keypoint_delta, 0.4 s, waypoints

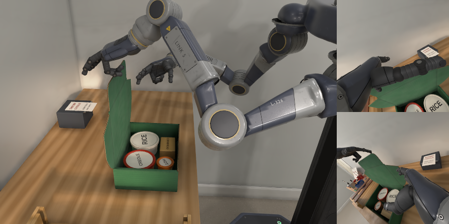R -24 386 948, 12 33 -94, -99 -1 -13, 96, tips 14 8 124, 24 130 110, 5 130 119, -9 33 68, -19 34 61. L -144 284 722, -12 98 18, 99 13 -4, 96, tips 119 -3 53, 24 -127 113, 4 -135 117, -9 -30 71, -18 -30 87. Base. Camera 608, 1 48 88, 100 -2 0

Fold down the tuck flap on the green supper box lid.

R502503509494482491493485498t500499500m501499501r500500499l501500500 L501501499499499500499498500t504493486i500497497m500500500r500497496l502501494 B500500500
